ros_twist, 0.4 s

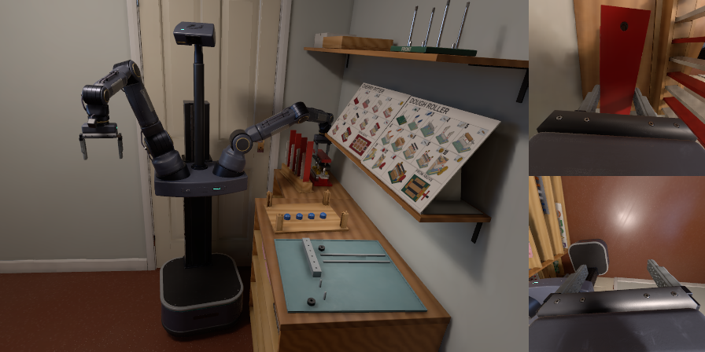R 363 -398 350, 0 0 -100, 0 -100 0, 110. L -92 756 171, 0 0 -100, -18 -98 0, 58. Base. Camera 1650 -185 772, -88 29 -37, 29 95 7

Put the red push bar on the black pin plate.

right_twist: {linear: {x: 0.000, y: 0.000, z: 0.000}, angular: {x: 0.00, y: 0.00, z: 0.00}}
right_gripper: {position: 0.110}
left_twist: {linear: {x: 0.000, y: 0.000, z: -0.008}, angular: {x: 0.00, y: 0.00, z: 0.00}}
left_gripper: {position: 0.044}
cmd_vel: {linear: {x: 0.000, y: 0.000}, angular: {z: 0.000}}
